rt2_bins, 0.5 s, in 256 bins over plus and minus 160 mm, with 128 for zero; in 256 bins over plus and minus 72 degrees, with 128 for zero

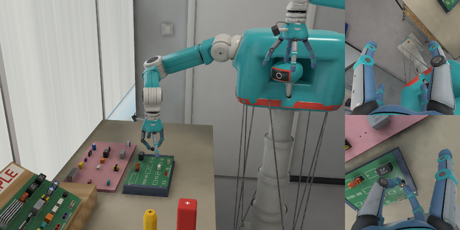R 274 -522 924, 0 0 -100, -43 90 0, 11, tips 0 -13 123, 89 0 115, 0 12 123, -87 0 116. L 349 -56 1304, 0 0 -100, 0 -100 0, 126, tips 0 73 123, 73 0 123, 0 -73 123, -73 0 123. Base. Camera 1424 -225 1512, -92 -17 -35, -19 98 2

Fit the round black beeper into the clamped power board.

0 138 155 114 128 129 128 255 128 128 128 128 128 128 128 128 128 128 128 128 128 128 128 128 128 128 0 128 128 128 128 128 128 128 128 128 128 128 128 128 128 128
